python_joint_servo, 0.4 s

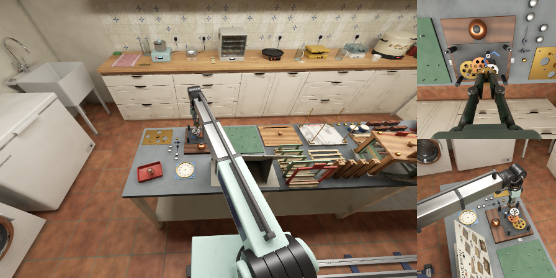R joints -15 91 179 179 0 -91 15, 840 212 192, 0 0 -100, 0 100 0, 13. Torso joints 711. Base. Head -2 48. Camera 34 167 900, 67 -3 -74, -4 -100 0
arm.servo_j([-0.263, 1.593, 0.179, 0.179, -0.005, -1.592, 0.260])
arm.gripper.move(0.013)
torso.move(0.711)
base.move(0.000, 0.000, 0.000)
head.move(-0.043, 0.831)

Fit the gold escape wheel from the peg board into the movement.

arm.servo_j([-0.293, 1.549, 0.187, 0.187, -0.001, -1.545, 0.289])
arm.gripper.move(0.000)
